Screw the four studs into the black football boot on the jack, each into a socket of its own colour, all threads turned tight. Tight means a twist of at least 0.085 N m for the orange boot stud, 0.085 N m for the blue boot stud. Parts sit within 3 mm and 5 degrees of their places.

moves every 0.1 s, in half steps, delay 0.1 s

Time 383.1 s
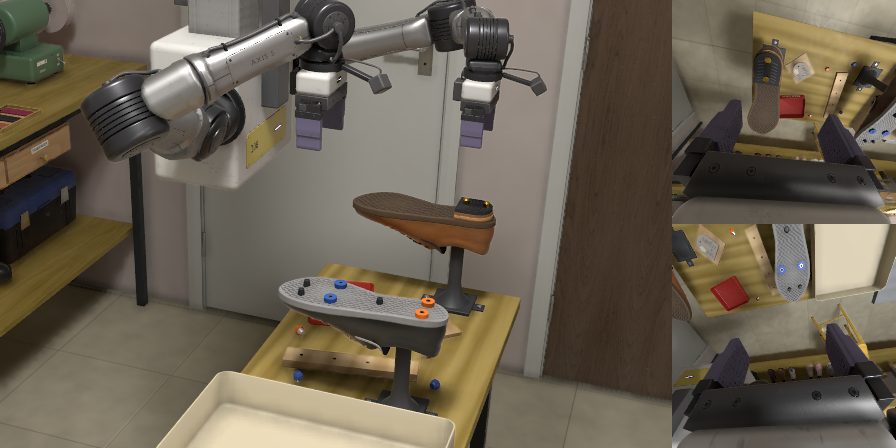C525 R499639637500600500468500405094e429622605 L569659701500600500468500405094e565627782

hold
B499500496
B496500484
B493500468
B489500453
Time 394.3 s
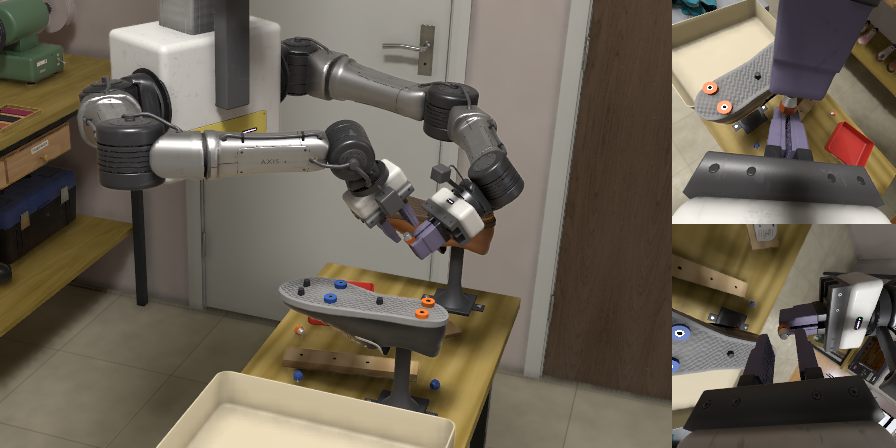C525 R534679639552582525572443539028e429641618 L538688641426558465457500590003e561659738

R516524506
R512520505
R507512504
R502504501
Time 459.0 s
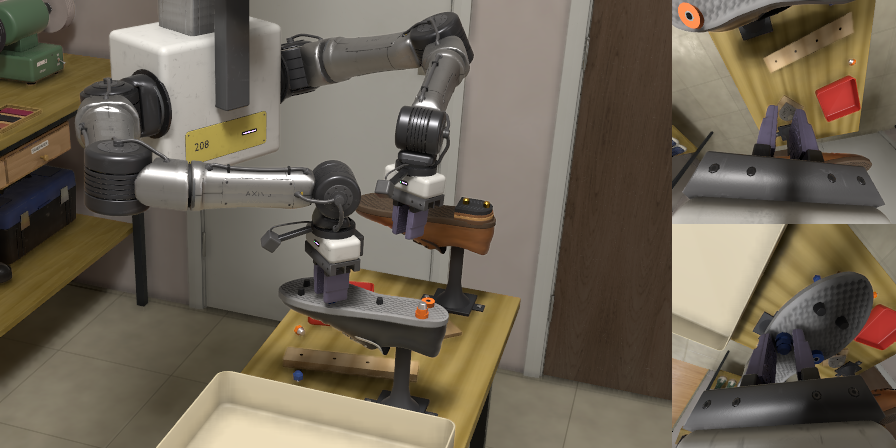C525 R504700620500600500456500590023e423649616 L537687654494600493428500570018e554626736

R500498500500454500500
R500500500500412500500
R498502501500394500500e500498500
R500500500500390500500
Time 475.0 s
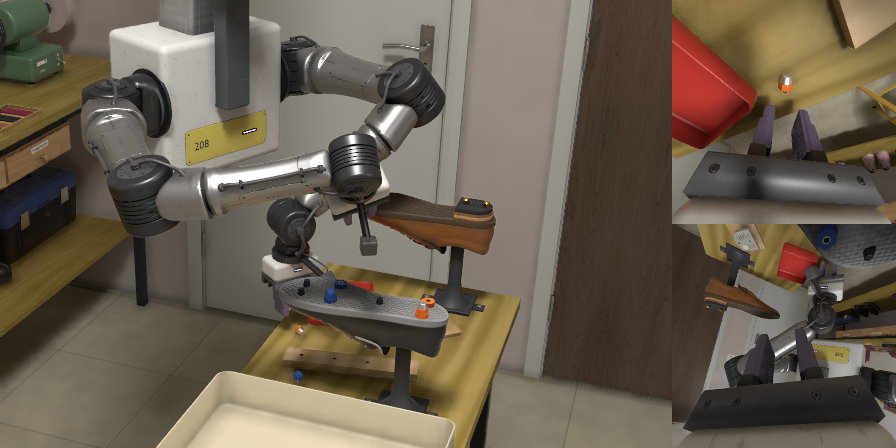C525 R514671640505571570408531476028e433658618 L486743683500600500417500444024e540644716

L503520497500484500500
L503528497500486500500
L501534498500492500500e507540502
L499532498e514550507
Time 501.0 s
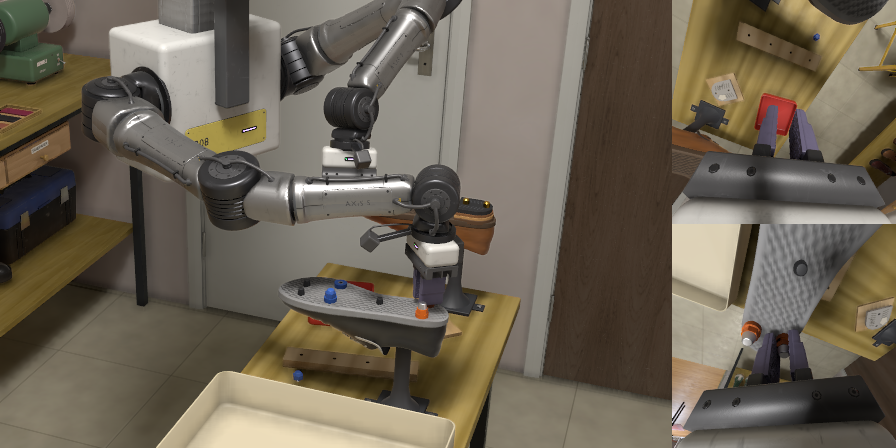C525 R543700619500600499480501598014e464663637 L511687674500596473400500499018e549602747

hold
hold
hold
R500500500500492500500
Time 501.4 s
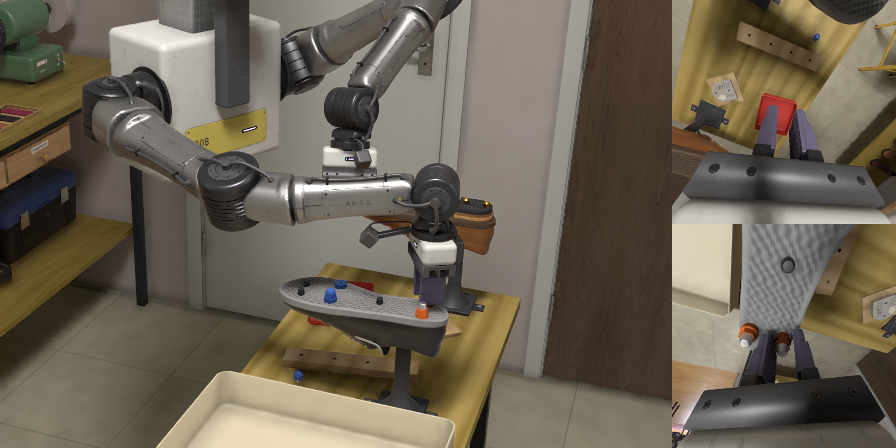C525 R544699620500600499482501598023e464663637 L511687674500596473400500499018e549602747

R500500500500454500500e501490498
R500500500500412500500
R499500498500394500500
R500500500500390500500
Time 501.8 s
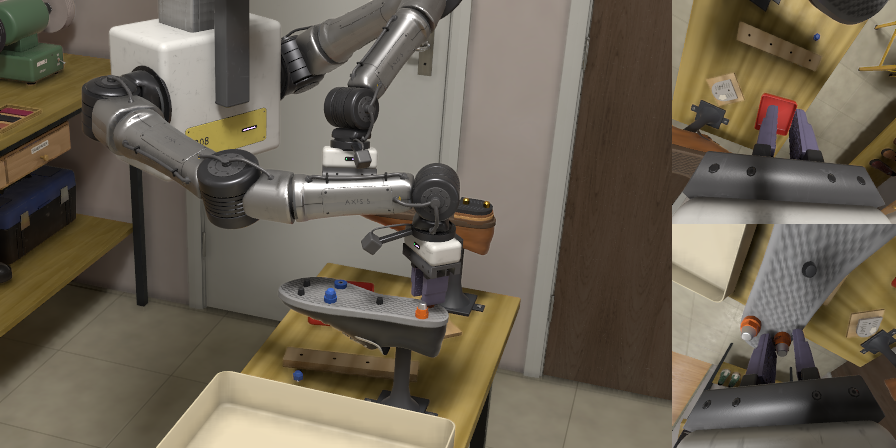C525 R543699620500600499441501581023e464661637 L511687674500596473400500499018e549602747

R500500500500388500500
R502500499500388500500e498490499
R500500500501390502500
R500498500500390500500
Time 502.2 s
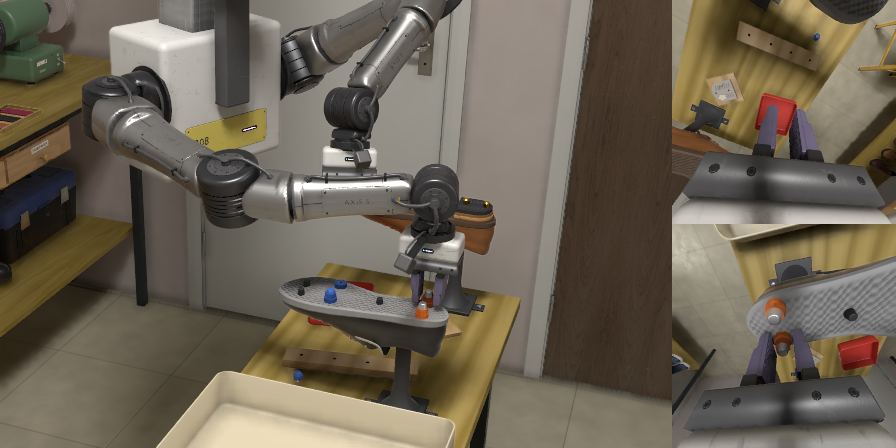C525 R544699620500600499401500511023e464660636 L511687674500596473400500499018e549602747

R501500502500390500500
R500500500500390500500
R500500500500388500500e498492499
R500500500500390500500
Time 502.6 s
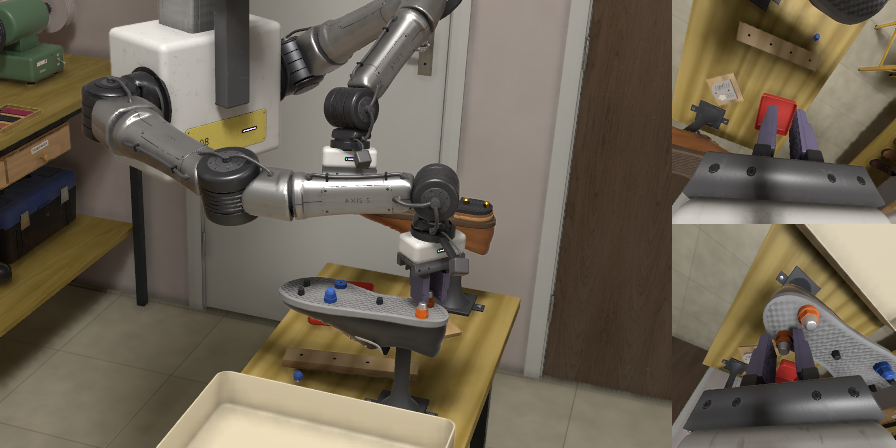C525 R544699620500600500425500434023e464659636 L511687674500596473400500499018e549602747

R499500498498390501500
R500500500500390500500
R500500500500390500500
R500500500500388500500e502492499
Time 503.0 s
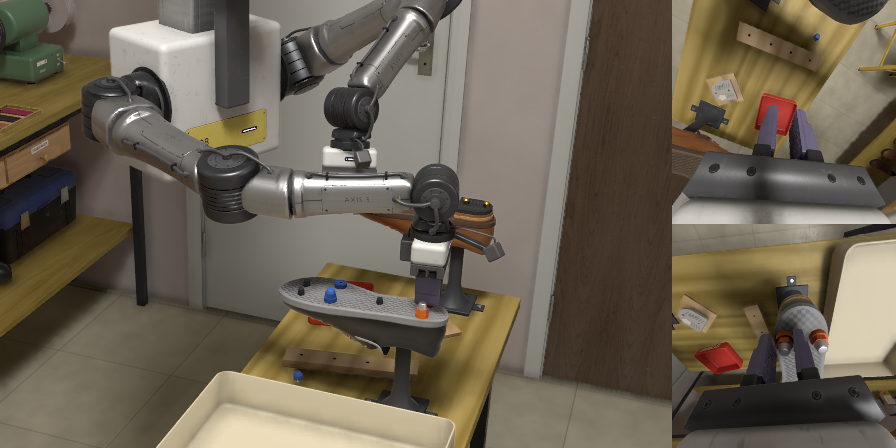C525 R544699620500600500498500400023e464659636 L511687674500596473400500499018e549602747

R500500500500388500500
R500498500500390500500
R500500500500390500500
R500500500500390500500
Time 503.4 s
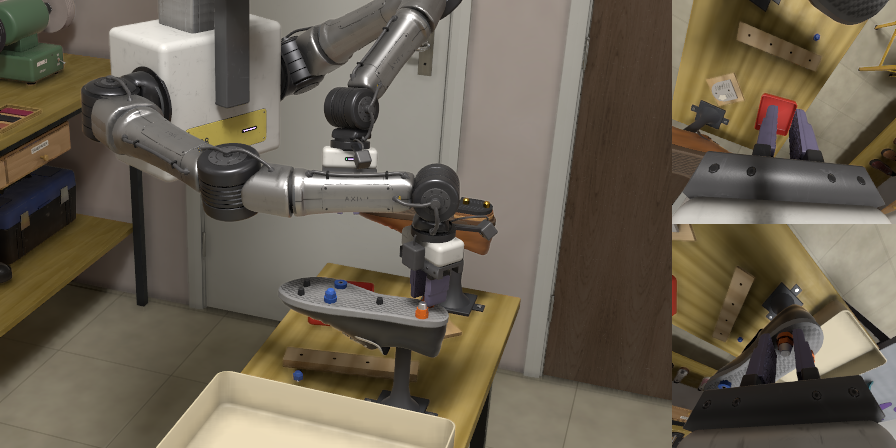C525 R544699620500600500573500432023e464658636 L511687674500596473400500499018e549602747

R500500500500388500500e500492500
R500500500500388500500
R500500500499390498500
R500500500499394498500
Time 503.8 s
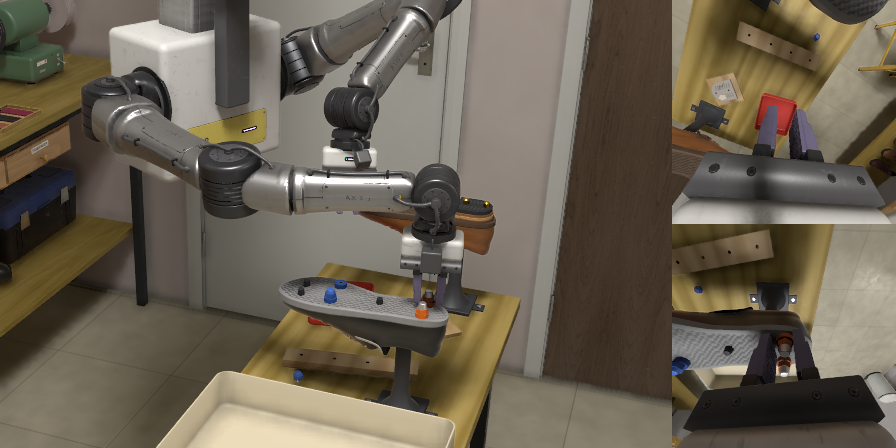C525 R544699620500600501600500498023e464657636 L511687674500596473400500499018e549602747

R500500500498412501500
R500500500498436501476
R500500500500464500500
R500500500500486500500
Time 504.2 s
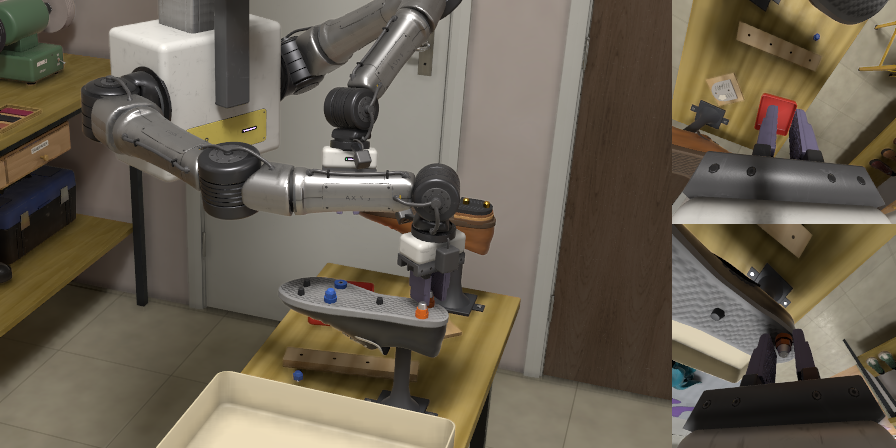C525 R544699620500600500578500562023e464658636 L511687674500596473400500499018e549602747

R500500500500496500500
hold
hold
hold
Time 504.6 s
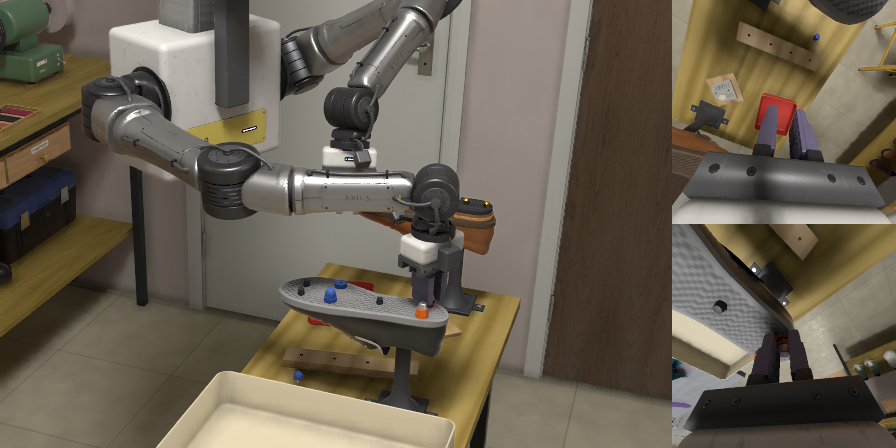C525 R543699620500600500576500565014e464658636 L511687674500596473400500499018e549602747

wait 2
R502500499500546500500e502494501
R502500499500592500500
R500500500500610500500
R500500500502612499500
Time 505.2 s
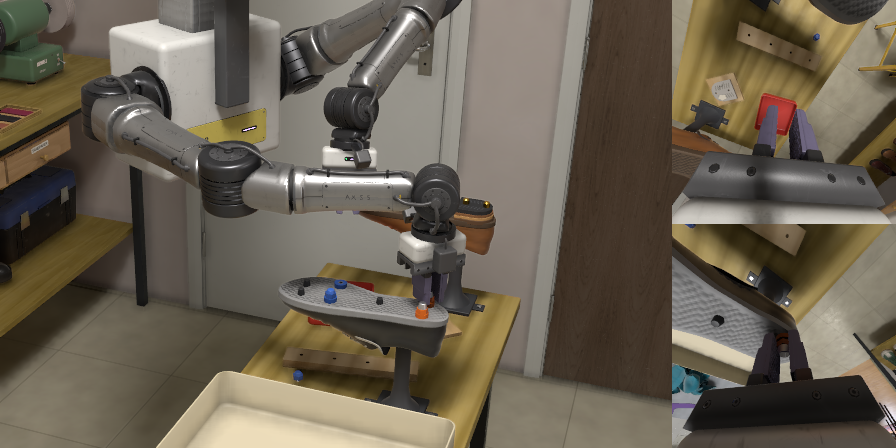C525 R544699620500600500596500526014e464658636 L511687674500596473400500499018e549602747

R500500500500610500500e500500500
R500500500500610500500
R498500501500610500500
R498500501500612500500e498502499
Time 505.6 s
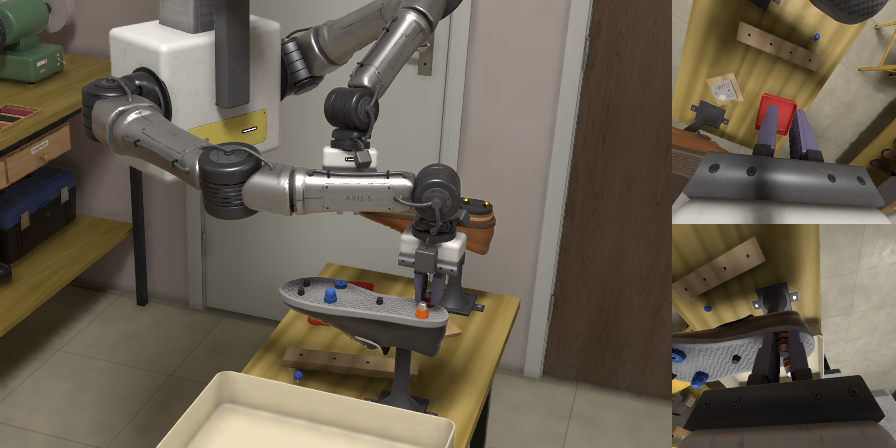C525 R544699620500600500584500446014e464658636 L511687674500596473400500499018e549602747

R498500501500612500500
R498500501500610500500
R496500501500610500500e499502498
R496500501500612500500
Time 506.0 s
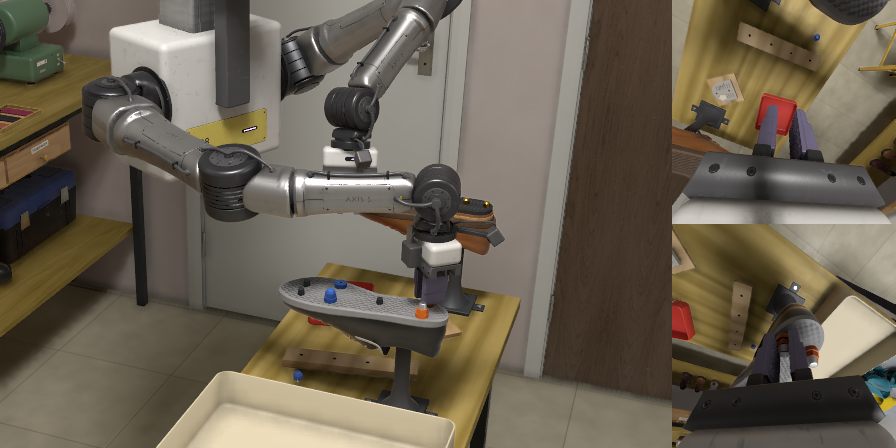C525 R544699619500600500517500401014e464659636 L512687674500596473400500499018e549602747

R497500503502610499500
R497500503502610499500e499502498
R497500503500610500500
R497500505502610499500
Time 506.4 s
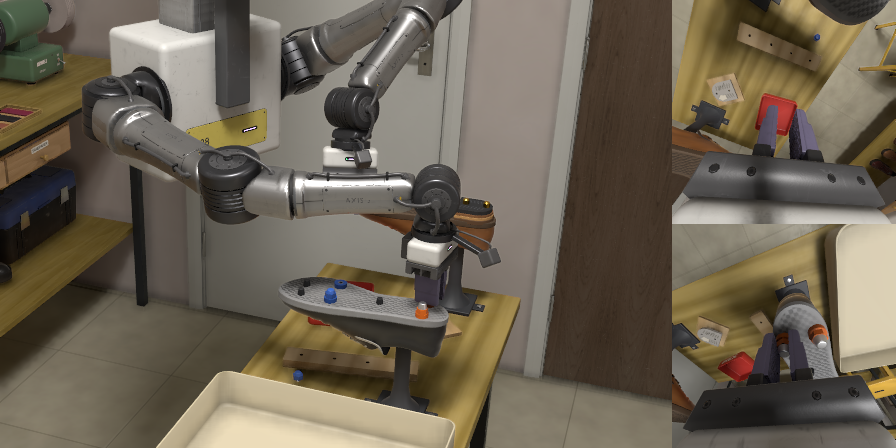C525 R544699619501600499438500421014e464659636 L511687674500596473400500499018e549602747

R497500505502610499500e499498498
R497500505502612499500
R497500505502612499500
R500500506502610499500
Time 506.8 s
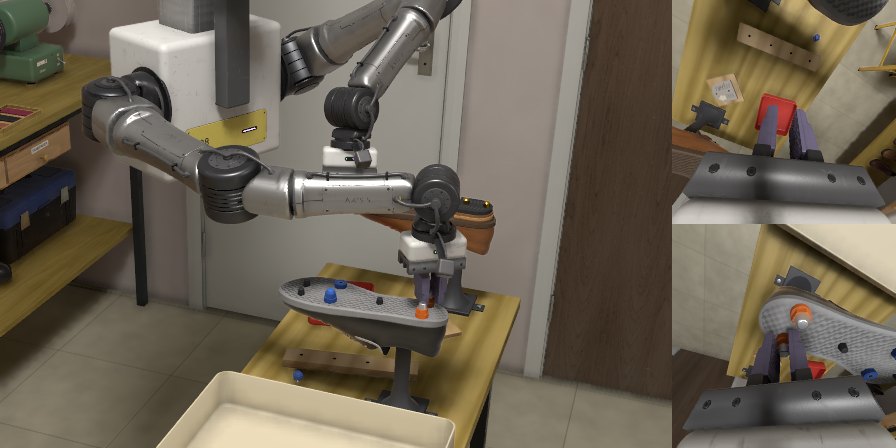C525 R544699619500600499400500494014e464660636 L511687674500596473400500499018e549602747

R500500506502610499500
R500500506502610499500
R500500506502610499500e500504500
R502500506502606499500
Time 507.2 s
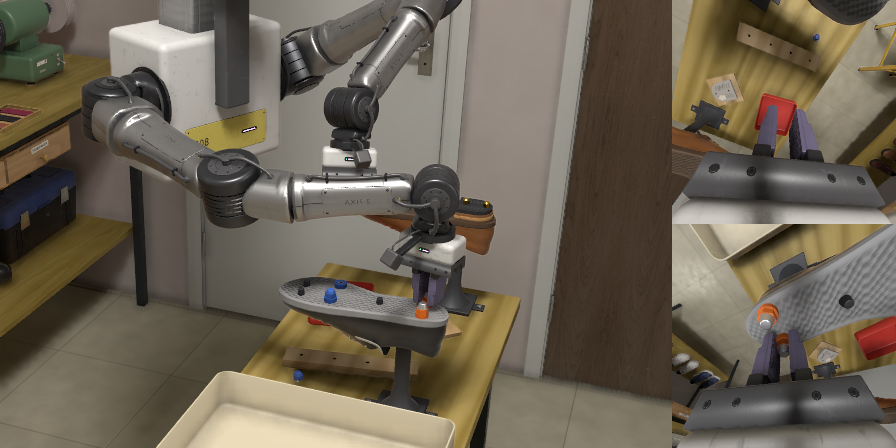C525 R543699619500600499428501569014e464661637 L511687674500596473400500499018e549602747

R501500504502590499500
R501500504500566500510
R503500503500536500509
hold
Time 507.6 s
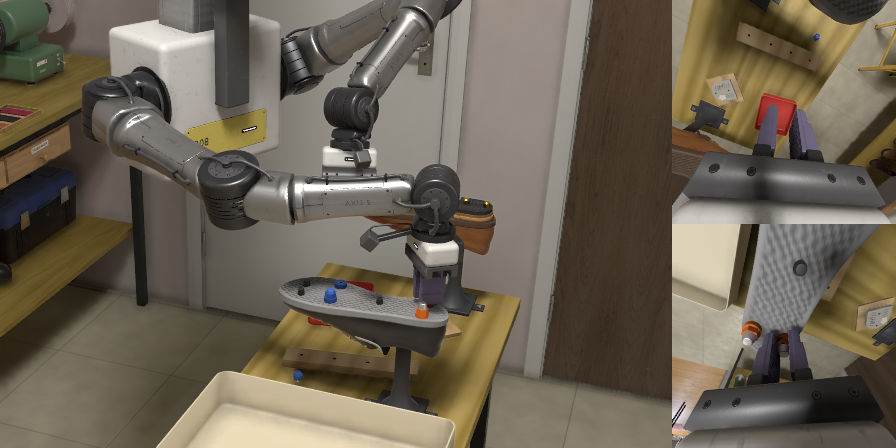C525 R543699619499600499479501598014e465662637 L511687674500596473400500499018e549602747

hold
R500500500500492500500
R498500501500454500500e495492495
R498500501500412500500
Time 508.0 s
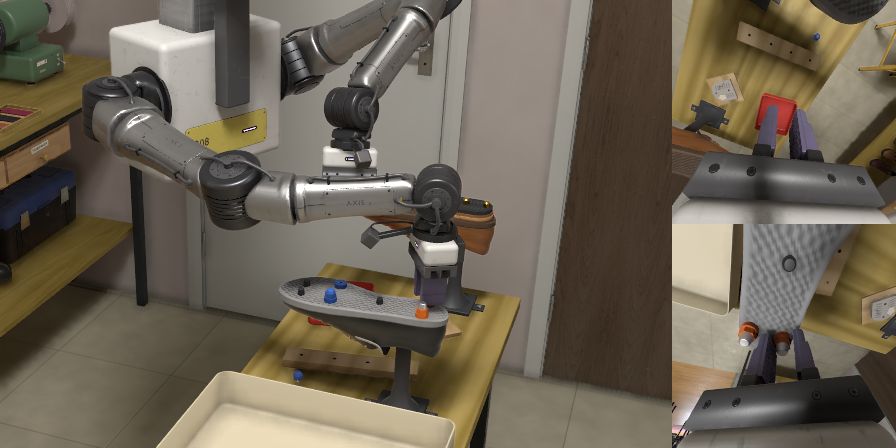C525 R544699620499600500475500597023e464662637 L511687674500596473400500499018e549602747

R499498498500392500500
R502498499502390499500
R500500500500390500500
R500500500500390500500e499492498
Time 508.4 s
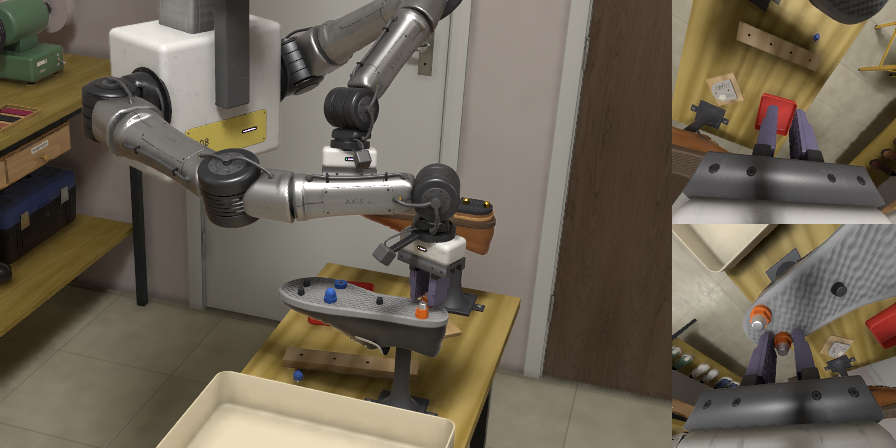C525 R544699620500600500414500550023e464661637 L511687674500596473400500499018e549602747

R500500500500388500500
R500500500500390500500
R500502500500390500500
R500500500500390500500
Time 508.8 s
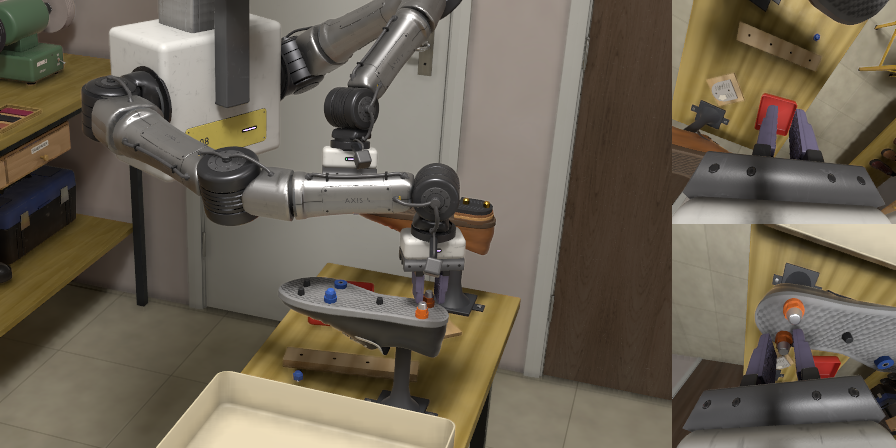C525 R544699620500600500405500470023e464660636 L511687674500596473400500499018e549602747

R500500500500388500500e499492498
R500500500500388500500
R500498500500390500500
R500498500500390500500
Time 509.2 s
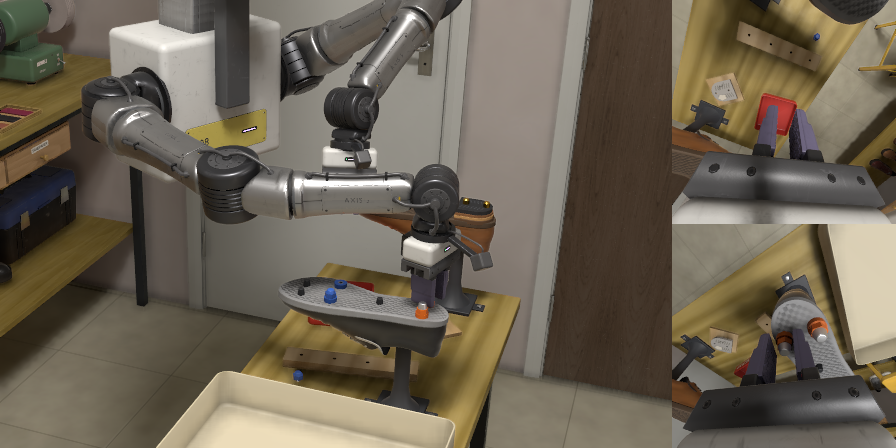C525 R544699620501600500459500409023e463659636 L511687674500596473400500499018e549602747

R500500500498390501500e502494499
R500500500498390501500
R500500500500390500500
R500500500500388500500
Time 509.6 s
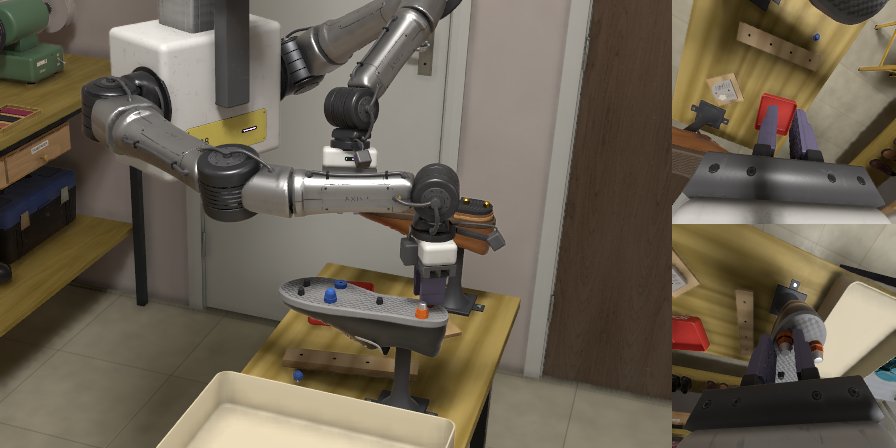C525 R544699620500600500540500408023e464658636 L511687674500596473400500499018e549602747

R500500500500388500500e502492499
R500500500500390500500
R500500500500390500500
R500500500500388500500
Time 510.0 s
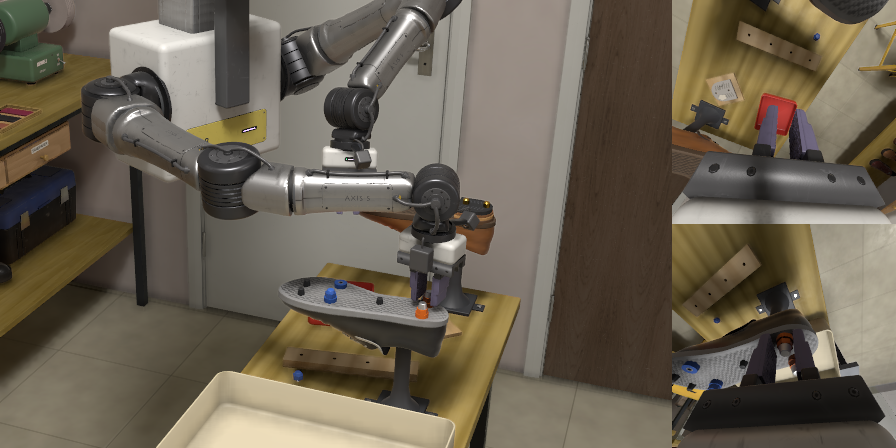C525 R544699620500600500595500468023e464658636 L511687674500596473400500499018e549602747

R500500500500388500500
R500500500500394500500e500494500
R500500500500412500500
R500500500500436500476
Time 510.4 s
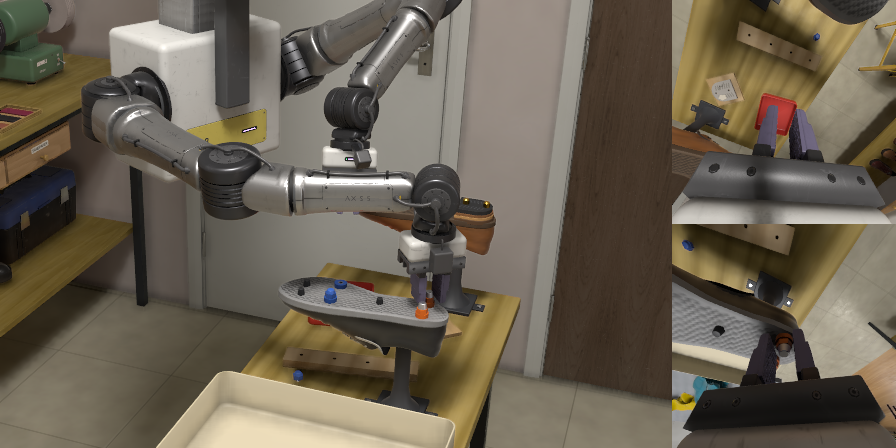C525 R544699620500600501592500538023e464657636 L511687674500596473400500499018e549602747

R500500500500464500500
R500500500500486500500
hold
hold
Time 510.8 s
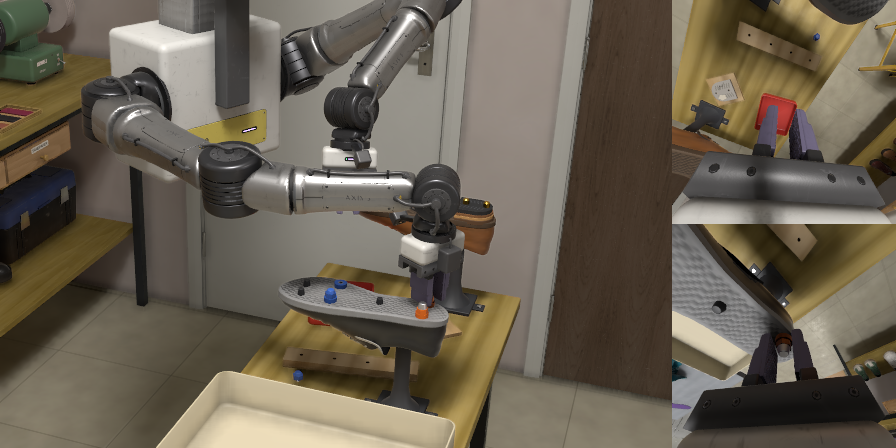C525 R543699620499600500576500565015e464657636 L511687674500596473400500499018e549602747

hold
hold
hold
R500500500499542498500
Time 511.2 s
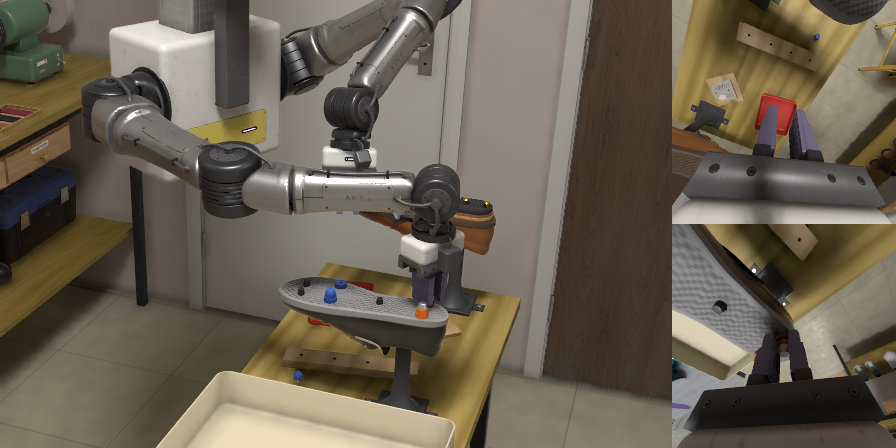C525 R543699620499600500576500565014e464657636 L511687674500596473400500499018e549602747

R500500500500584500500
R500500500500600500500e502498499
R500500500500600500500
R500500500500600500500
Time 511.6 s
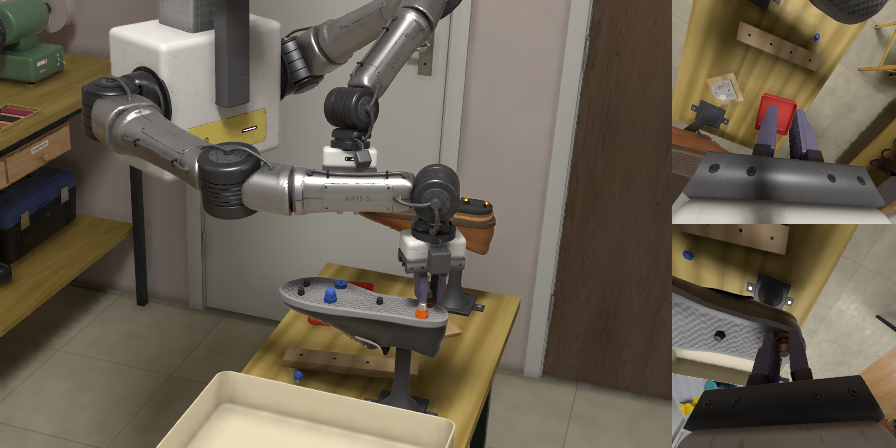C525 R544699620500600500600500502014e464657636 L511687674500596473400500499018e549601747

R500500500500602500500
R500500500500602500500e502498499
R498500501500600500500
R498500501500600500500
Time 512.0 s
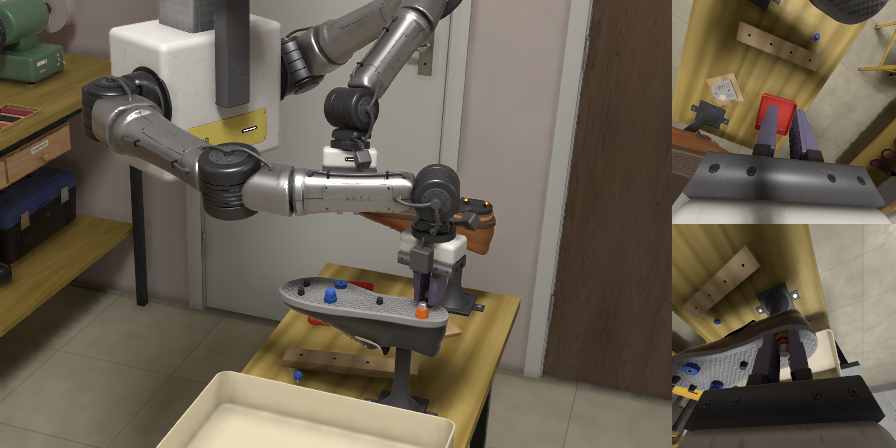C525 R544699620501600500574499433014e464658636 L511687674500596473400500499018e549602747

R498500501501602502500
R498500501502602499500
R496500501500602500500e497496497
R497500503501600502500
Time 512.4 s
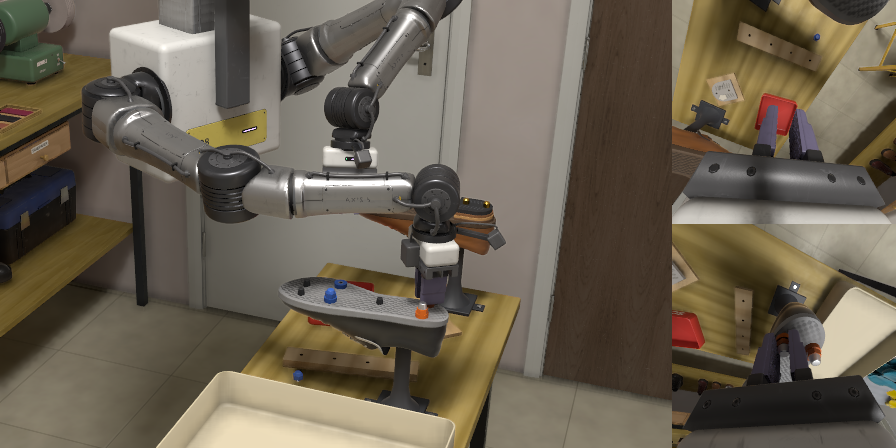C525 R544699619501600499507499400014e464658636 L512687674500596473400500499018e549602747

R497500503502600501500
R497498503502600499500
R497498503500602500500
R497498505502602501500
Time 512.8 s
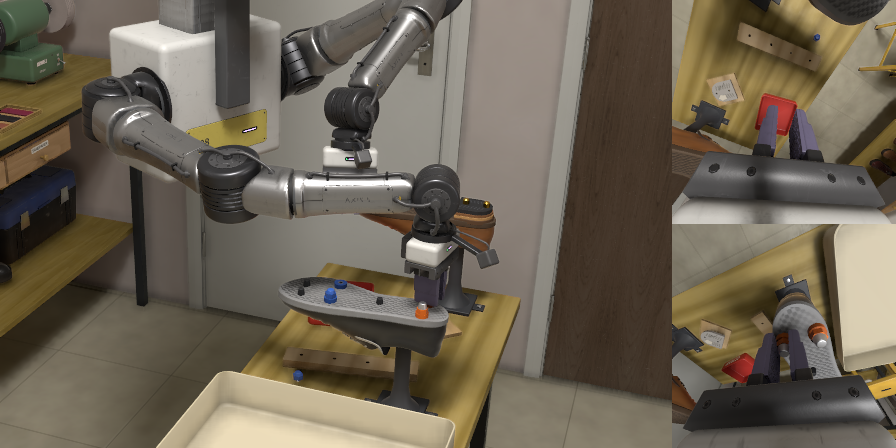C525 R544699619501600499436500423014e464659636 L512687674500596473400500499018e549602747

R497498505502602499500e499496498
R497498505502600499500
R497498505502600499500
R497498505502600499500
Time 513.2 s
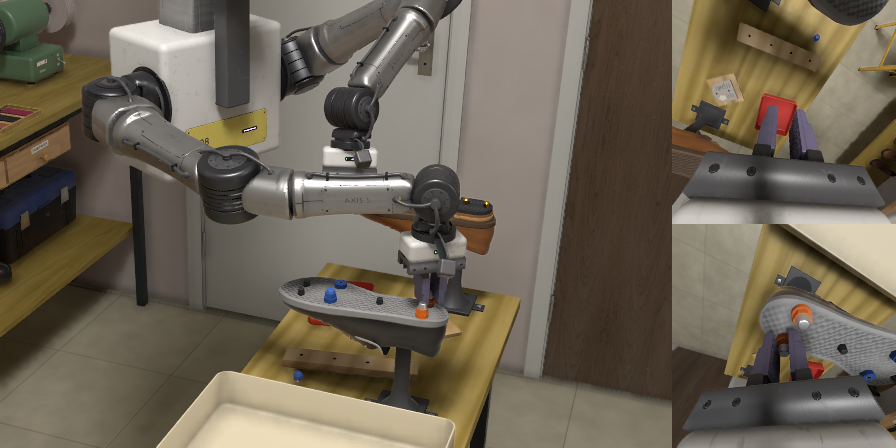C525 R544699619501600499401500489014e464660636 L511687674500596473400500499018e549602747

R500498506502598499500
R500498506502586499500
R500498506502570499500
R500498506502552499500
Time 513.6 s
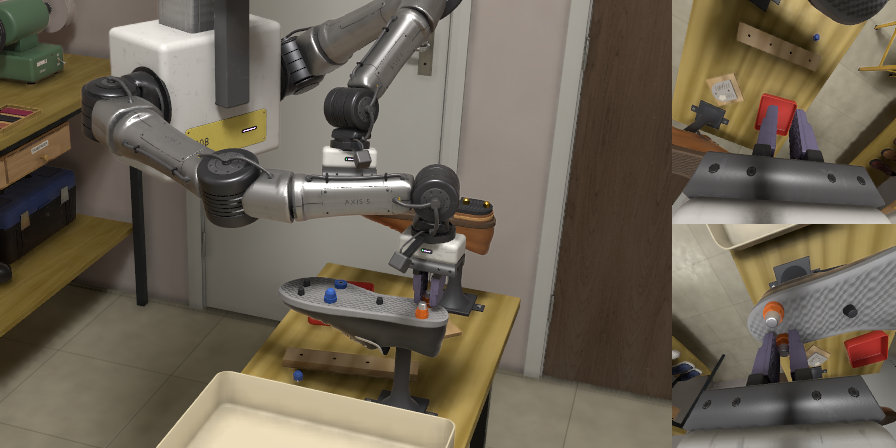C525 R543699619500600499413501550015e464661637 L511687674500596473400500499018e549602747

R501498504502538499500e500494500
R501498504502522499500
R499498502500510500500
hold
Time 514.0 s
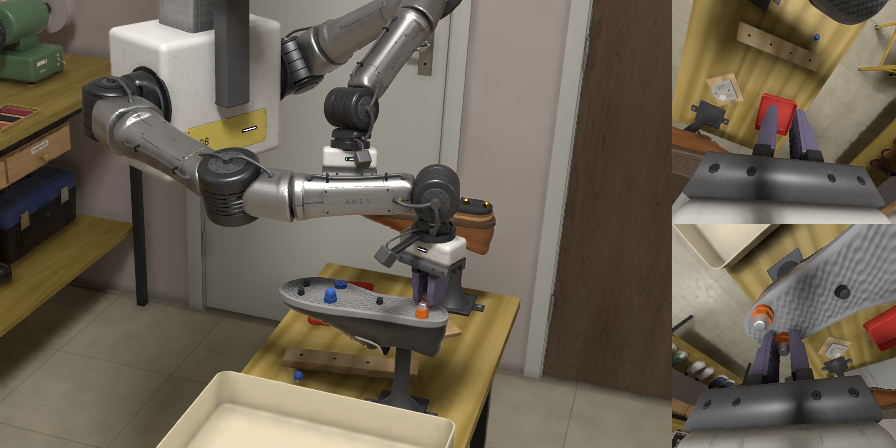C525 R544699619500600500423501564016e464661637 L511687674500596473400500499018e549602747

hold
R499498502500500500510
R499498502500500500508
hold
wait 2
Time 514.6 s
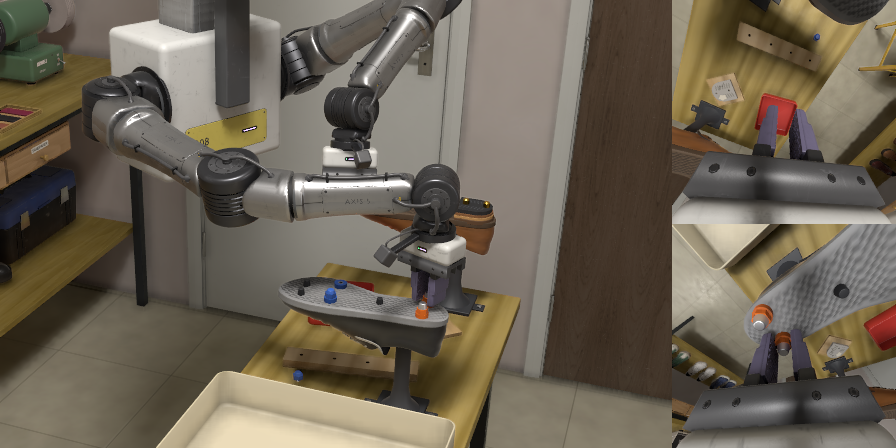C525 R543699620500600499424501565024e464661637 L511687674500596473400500499018e549602747

hold
R502498499
R500486500
R496470501500498500500
R479452506499484496500
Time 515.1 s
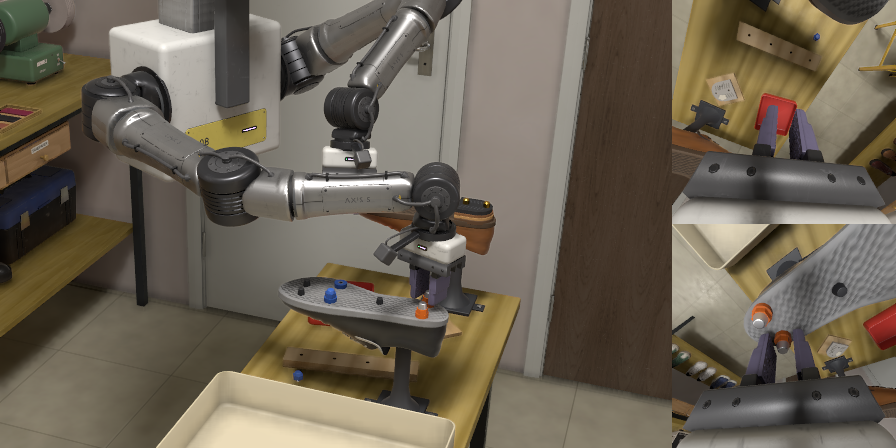C525 R543697620500600499424501565024e464659636 L511687674500596473400500499018e549602747

R458440513495468491500
R435444520495460489500
R419456528495456489503
R412470534493456489500e399502447
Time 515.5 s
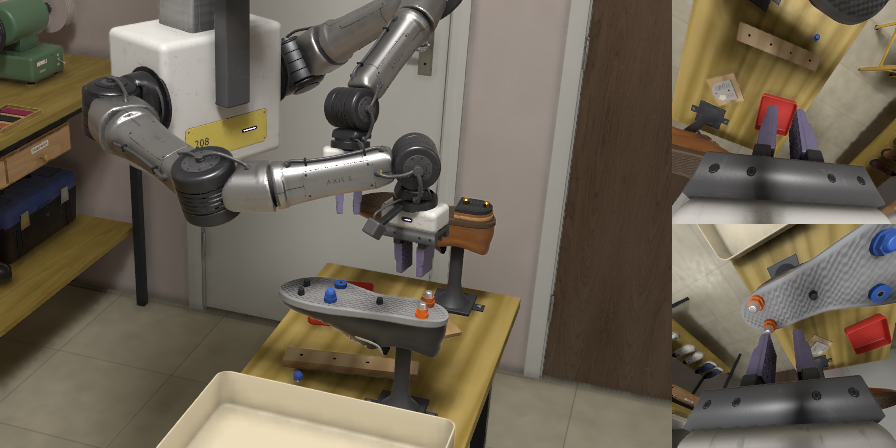C525 R533685623507600497411508545024e447658625 L511687674500596473400500499018e549602747

R410482537491456490500
R409494539491456490500
R410504543489456490500
R410516543490456492500
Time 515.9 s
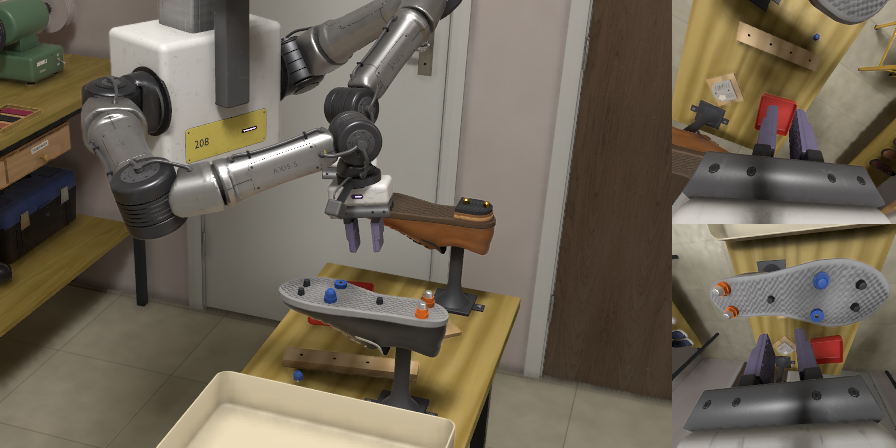C525 R516682630516598494403517517027e432659618 L511687674500596473400499499018e549602747

R414526544488456493500
R418536543487458491500
R422544542485458492500e413520492
R426554539484458494500e418520497
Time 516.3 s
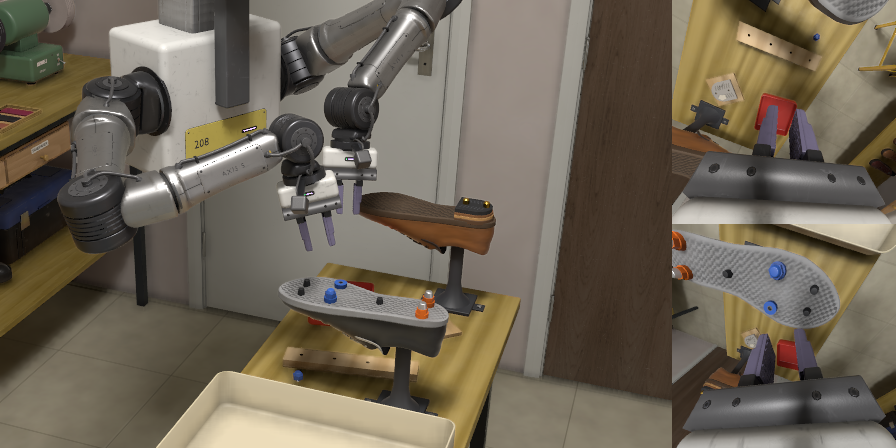C525 R495688640527596490405524480027e408665614 L511687674500596473400500499018e549602747

R431564537484458494500e426524503
R442574532483458492500
R452580528481458493500
R463588518480460495500
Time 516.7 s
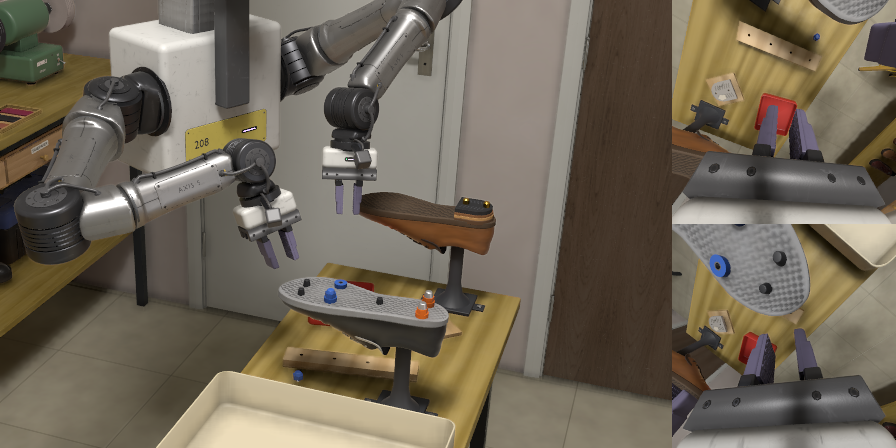C525 R482703648536593487418524448027e392671615 L511687674500596473400499499018e549602747

R475592509480460495500
R491596496479462493500
R504596484478462494500e476530513
R522588473476462494500
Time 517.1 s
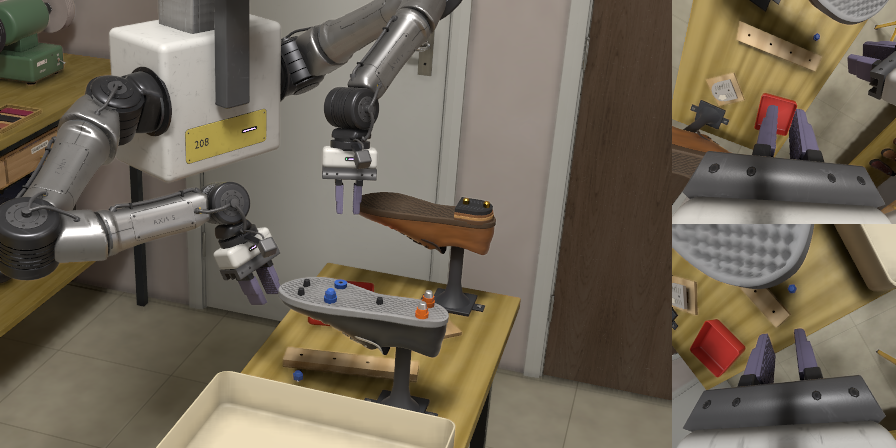C525 R477723649544589485439517423027e384679618 L511687674500596473400500499018e549602747

R536578463476464494500
R541564462480470495500
R539546467482476496500
R529528478487484499500
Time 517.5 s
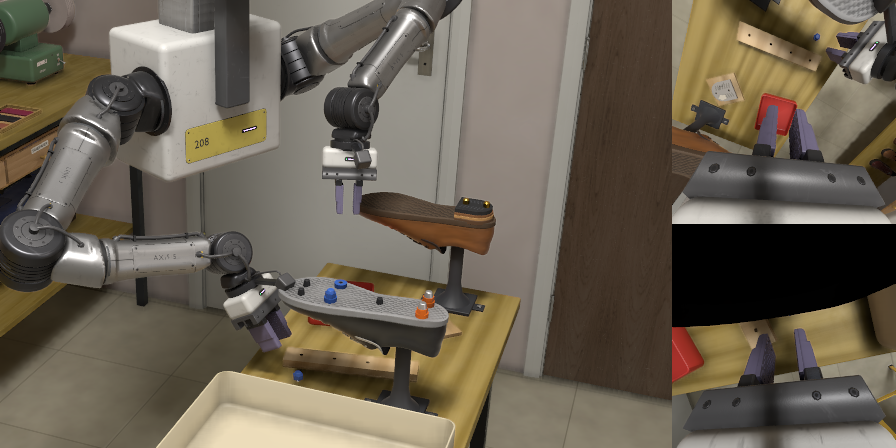C525 R485739642551584483461505408027e387684620 L511687674500596473400500499018e549602747

R519514487494490500500
R511506493498496499500
hold
hold
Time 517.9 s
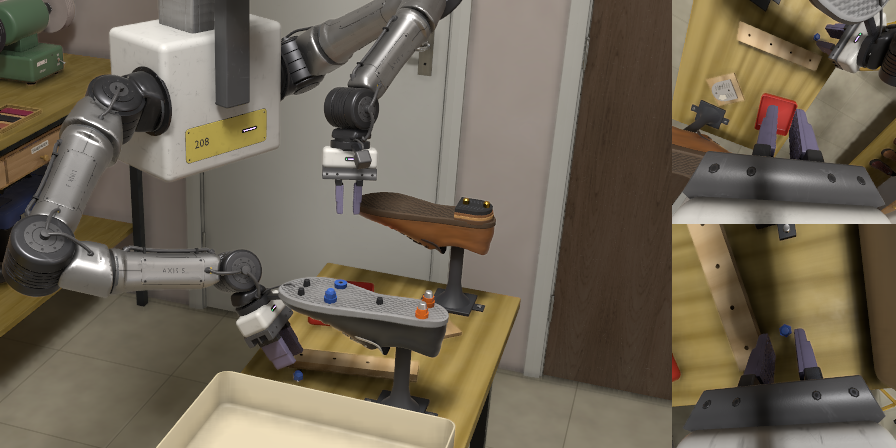C525 R489742639553583482467500405027e389685620 L511687674500596473400500499018e549602747

hold
R506504498
R513512494500502500500
R519518493
